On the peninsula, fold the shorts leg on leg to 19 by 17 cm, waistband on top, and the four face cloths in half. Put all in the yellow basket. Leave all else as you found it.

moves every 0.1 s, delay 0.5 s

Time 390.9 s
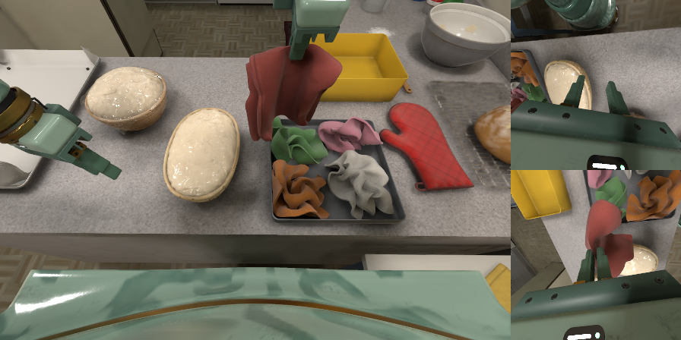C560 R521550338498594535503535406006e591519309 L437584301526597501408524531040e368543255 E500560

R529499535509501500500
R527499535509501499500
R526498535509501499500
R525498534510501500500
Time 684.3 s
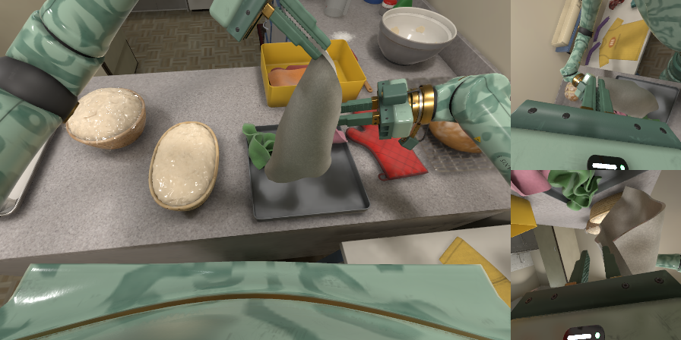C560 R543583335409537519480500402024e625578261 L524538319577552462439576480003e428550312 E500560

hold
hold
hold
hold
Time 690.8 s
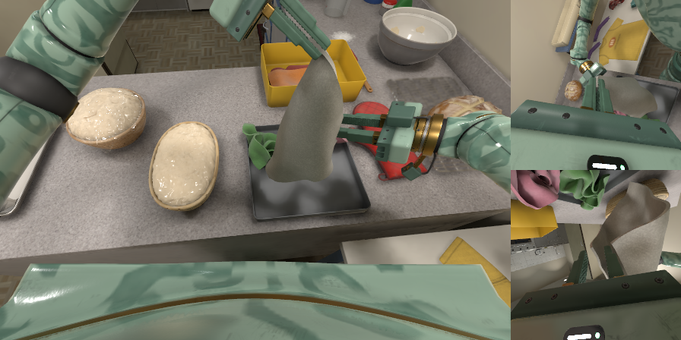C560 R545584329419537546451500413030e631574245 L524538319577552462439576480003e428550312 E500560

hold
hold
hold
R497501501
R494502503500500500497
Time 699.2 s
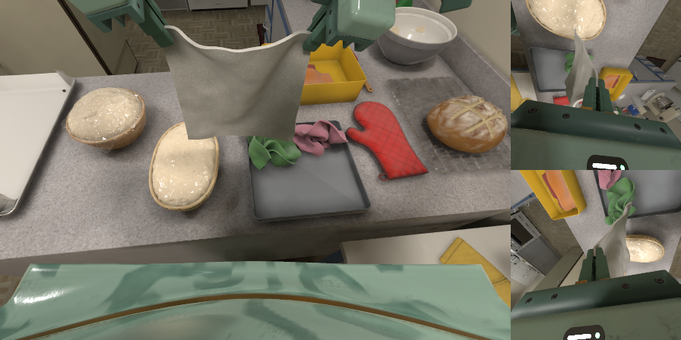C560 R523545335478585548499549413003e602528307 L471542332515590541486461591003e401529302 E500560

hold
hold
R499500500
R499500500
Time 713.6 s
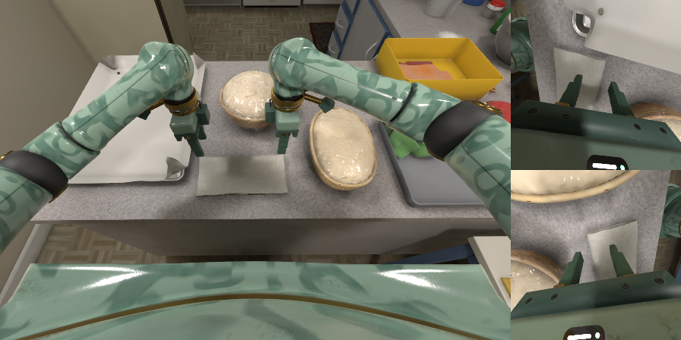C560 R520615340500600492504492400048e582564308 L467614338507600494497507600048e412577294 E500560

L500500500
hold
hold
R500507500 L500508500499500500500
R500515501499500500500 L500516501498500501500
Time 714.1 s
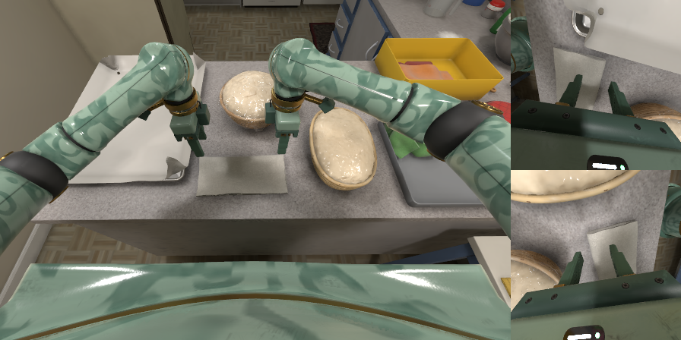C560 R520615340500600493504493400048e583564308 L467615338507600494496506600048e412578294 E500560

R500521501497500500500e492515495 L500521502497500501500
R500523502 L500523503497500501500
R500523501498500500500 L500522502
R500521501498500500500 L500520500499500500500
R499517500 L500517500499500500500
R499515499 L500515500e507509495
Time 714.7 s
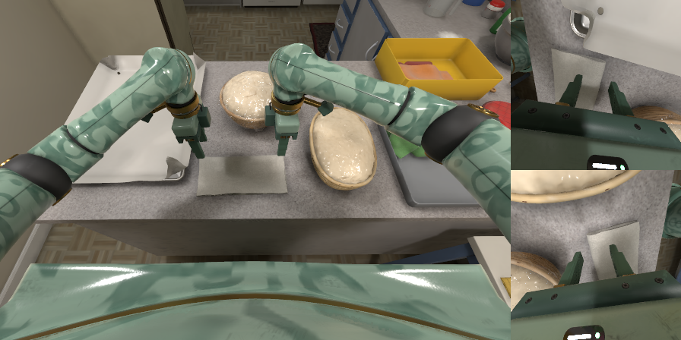C560 R520618340500600492504492400048e582566307 L467618339507599492496508600048e413579293 E500560

R500512499 L501512500e506509494
R501510499 L500510499
R501505500 L500506499
hold
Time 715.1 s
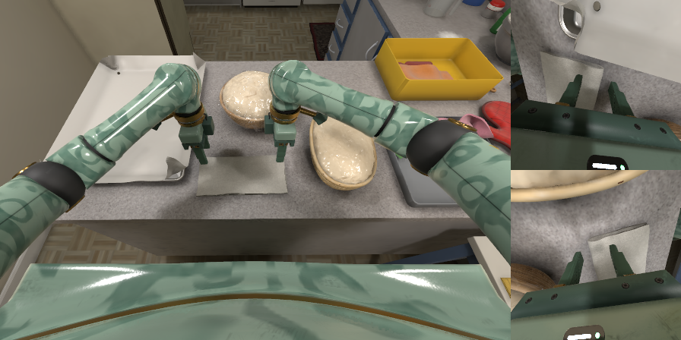C560 R520627341500599488504488401048e578571305 L467628339506599488496512599048e417583292 E500560

hold
hold
hold
hold
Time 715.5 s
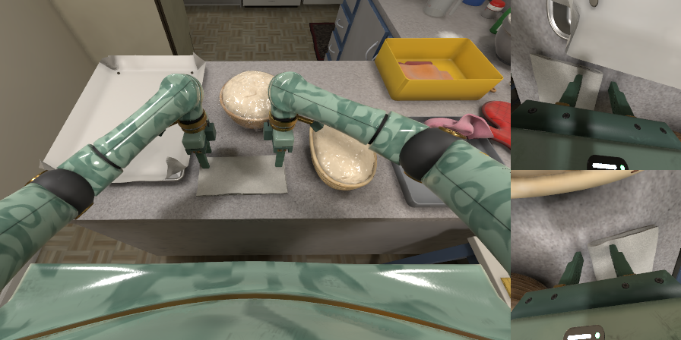C560 R520633341500599487504487401048e577574304 L467633339506599488496512599048e419586290 E500560

L500499499
hold
L500499500
L500499500
hold
R500500500500500500493 L500500499500500500493
R500500499
R499500498500500500494 L500500498500500500494
R500500497 L500500497
R500501497499500500494 L500501497499500500494
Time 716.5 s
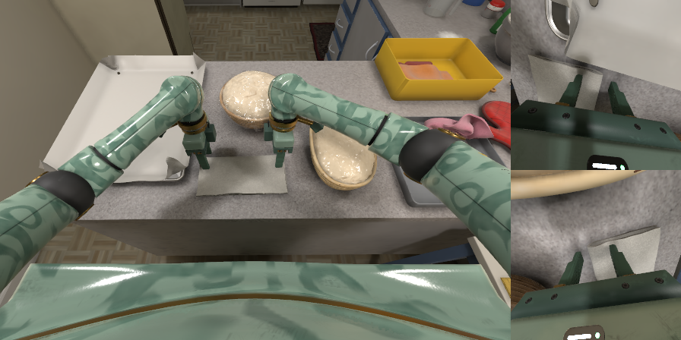C560 R520633341500599488504488401048e577574303 L467634339506599488496512599048e419587290 E500560

R500502496 L500502497
R500502496499500500492 L500502497499500500492
R500502496 L500501496
R500501496499500499495 L500501496500500500495
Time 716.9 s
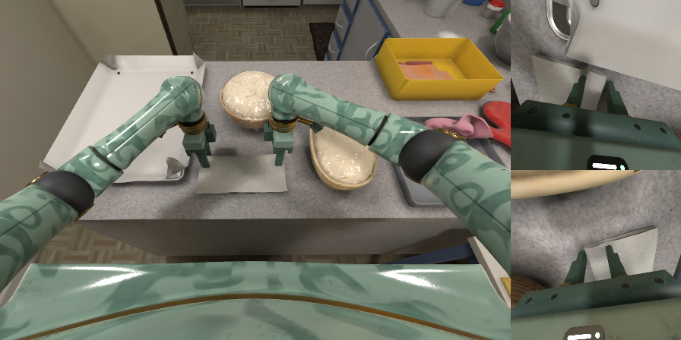C560 R520634341500599488504488401035e577574303 L467634339506599488496512599035e419587289 E500560

R500501496 L500501496
R500501497500500500493 L500502496499500500493
R501501497 L500502496
R501502497499500500494 L500501496499500500494
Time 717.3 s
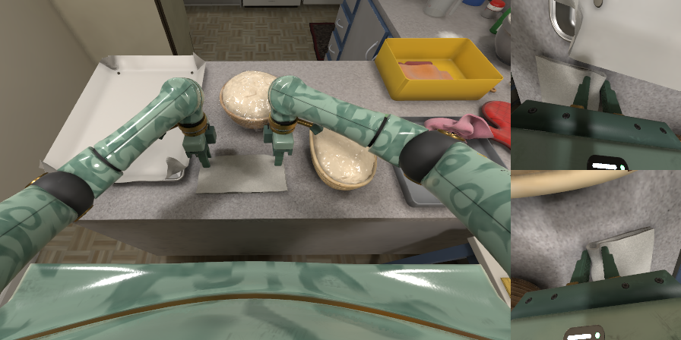C560 R520634340500599486504486401021e577575303 L467634338506599487496514599021e419587289 E500560

R501502497
R500501497 L499502497
L500502497499500500500
R500501498499500500495 L500502498499500500495
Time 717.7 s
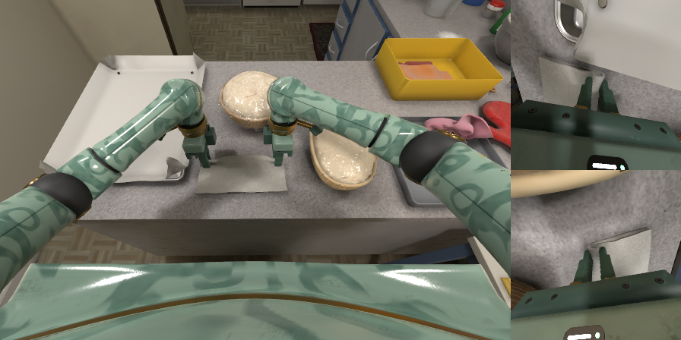C560 R520634338501599486504486401014e578575303 L468634337506599486497514599014e418587289 E500560

L500501499
hold
L500502499
R501502499
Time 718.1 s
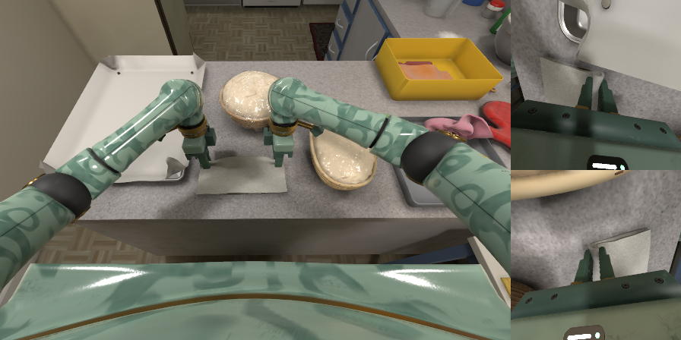C560 R520634337500599485504485401012e578575303 L468634336506599486497515599013e418587288 E500560

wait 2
R500497499502500500500 L500497498502500501500
R500492498504500500500 L499492497504500501500
R500487497505500499500 L499488496504500500500
R500484497505500499500 L499486496504500500492
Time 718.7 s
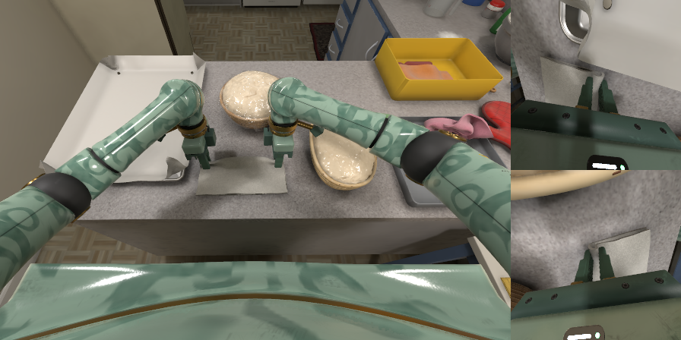C560 R520634337500599484504484401012e578575303 L468634336506599485497515599012e418587289 E500560

R500483497505500500500 L500483497504500501500
R500482497505500500500 L500482497505500501496
R500480498506500500500 L500480497506500500500
R500477498507500500500 L500478497507500500496
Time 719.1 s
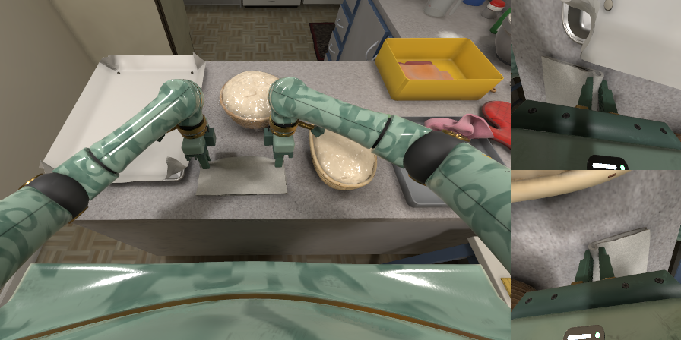C560 R520633337500599487504487401011e580575303 L467633335505599488497512599012e416587288 E500560

R500474497507500500500 L500475497507500500500
R500473497507500500500 L500472497507500500500e492490504
R500470497507500500500 L500470497507500500500e492488505
R500470498507500500500 L500470498507500501500e493486507
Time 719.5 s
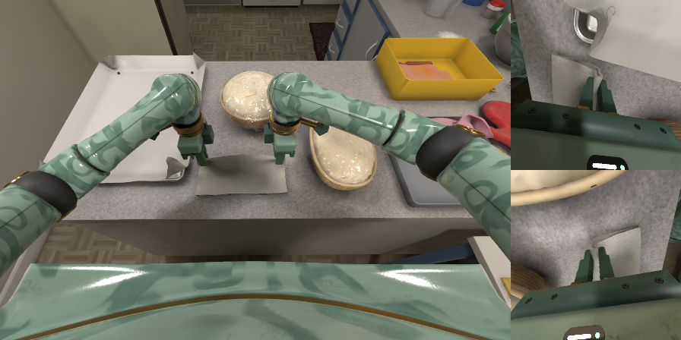C560 R520626336501600495503495400011e583572304 L467626334505600495496506600010e412584288 E500560

R500470499507500500500 L500470499507500501500
R500470500507500500500 L501470501507501500500
R501469502507500500500 L502470503507502500500
R503469505507499500500 L503469505507504501500
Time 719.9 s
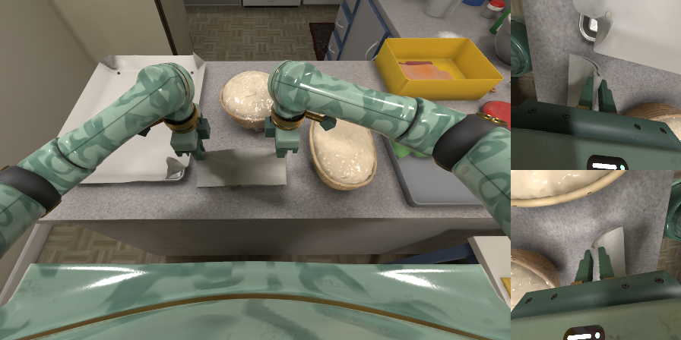C560 R520615335500600505503505400011e587567305 L467616333505600505496495600011e408581289 E500560

R505468508507499500500e506484503 L505468507507505501500
R507467511507499501500 L508467509507505501500
R509467513507500500500 L509467512507505501500e508483514
R510468514507500500500 L510467513507505501500
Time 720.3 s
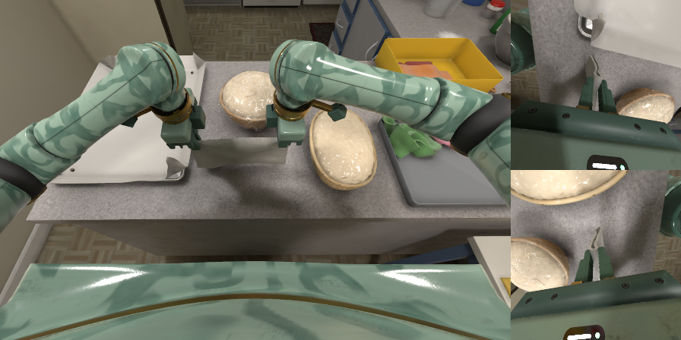C560 R520603334500599516503516401011e589559308 L468603332504599516497484599011e405574292 E500560

R510469514507499500500 L510469513507504500500
R510471514507499500500 L510471513507504500500e506477512
R509473513508500500500 L509474512508505501500e505480509
R508478511507500500500 L508478510507505501500
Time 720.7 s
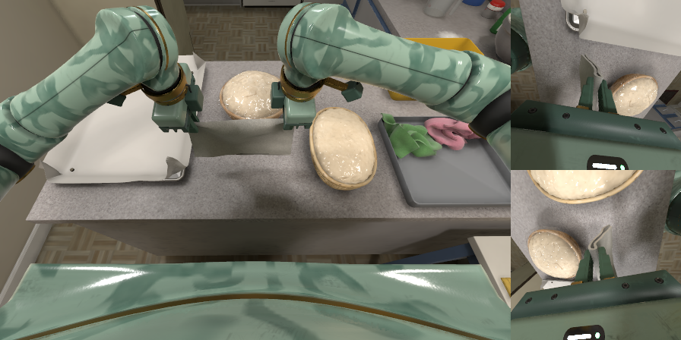C560 R522589337499596527504527404011e592551309 L470589335504596526503474596011e405565298 E500560

R505486506504500500500 L505487505504503500500
hold
hold
hold
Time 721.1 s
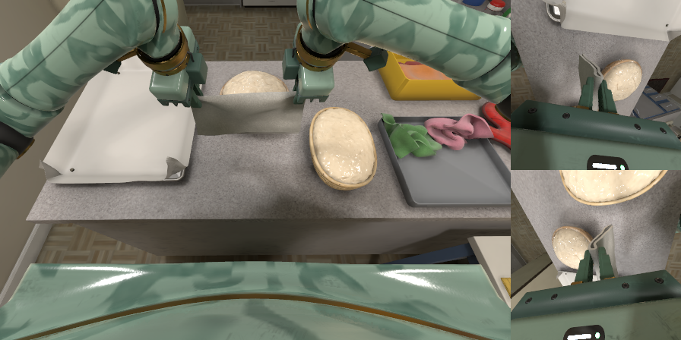C560 R526576344499593536505536407011e595544309 L474576341505593536510464593011e408557303 E500560

hold
hold
R500500499
hold
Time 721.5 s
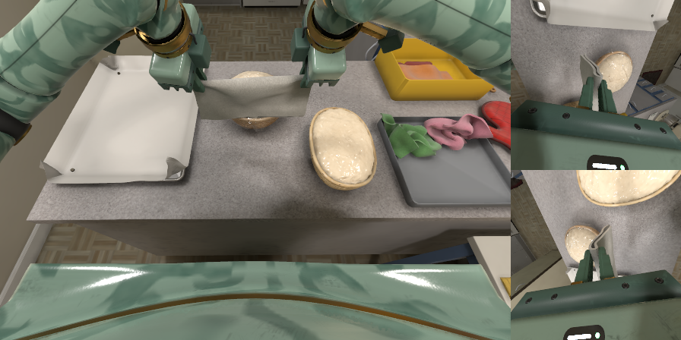C560 R528570347498591542505542409011e597541309 L476570344506591541514458590011e410554305 E500560

hold
R500500499
hold
hold
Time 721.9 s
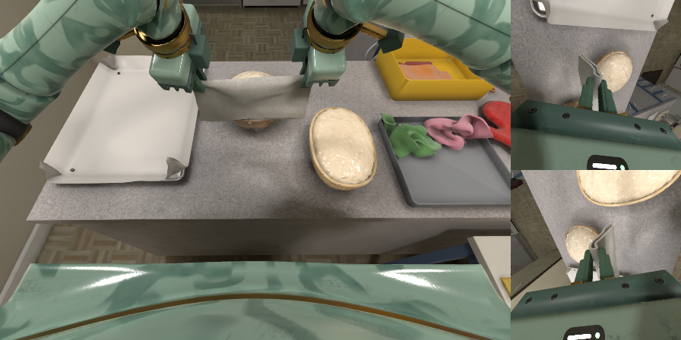C560 R528570347499591542505542409011e597541309 L476571344506591541514458590011e410554305 E500560

hold
hold
B500498500
B501492499
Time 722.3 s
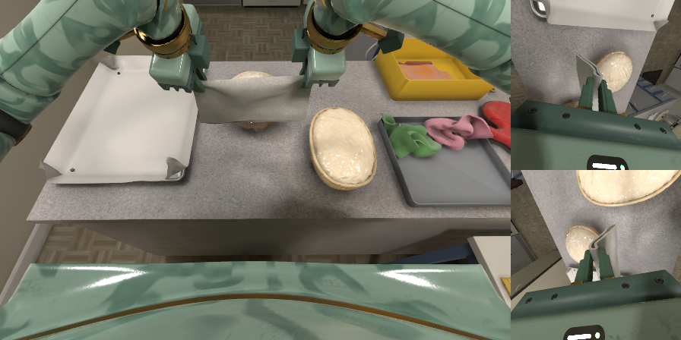C560 R528570347499591542505542409011e597541309 L476571344506591541514458590011e410554305 E500560

B503483497
L503499500 B504474495
B505465494
B506459493
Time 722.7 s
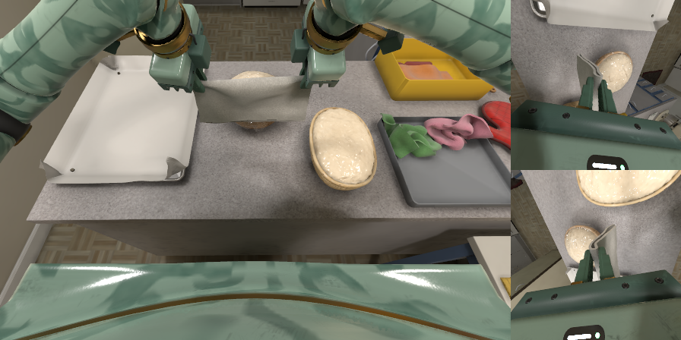C560 R528570347499591542505542409011e597541309 L476571344506591541514458590011e410554305 E500560

B506452491
B507446490
B508442490
B509438489
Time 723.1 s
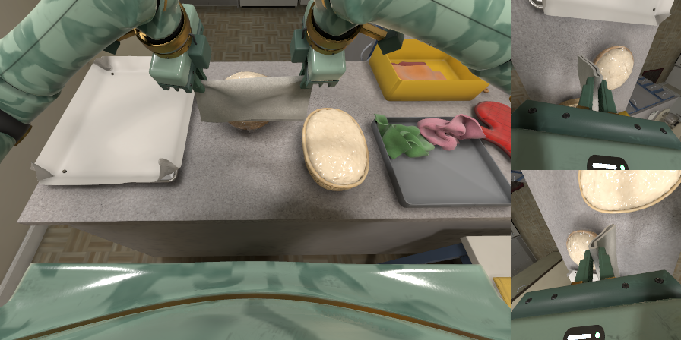C560 R528570347499591542505542409011e598541309 L476571344507591541514458590011e411554305 E500560

B509436489
B509436489
B508436488
B508437489
